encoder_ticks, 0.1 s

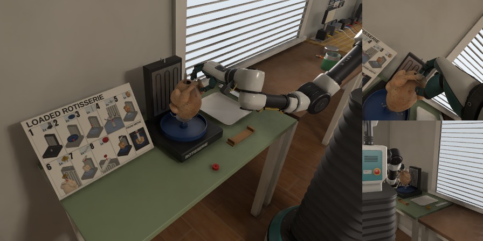R joints 35 5 73 -65 -72 66, 594 -429 1132, 24 -60 -77, 30 -71 64, 40, tips 15 19 124, 24 74 125, 6 74 126, -10 40 66, -22 39 60. Torso joints 459. Base. Camera 1029 346 1609, -34 -73 -60, -91 42 1
2441,2105,2882,1306,1228,2797,40,15,19,124,24,74,125,6,74,126,-10,40,66,-22,39,60,459,0,0,2048

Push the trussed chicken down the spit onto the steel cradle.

2445,2064,2894,1250,1190,2799,40,15,19,124,24,75,125,6,75,126,-10,41,66,-21,39,60,459,0,0,2048
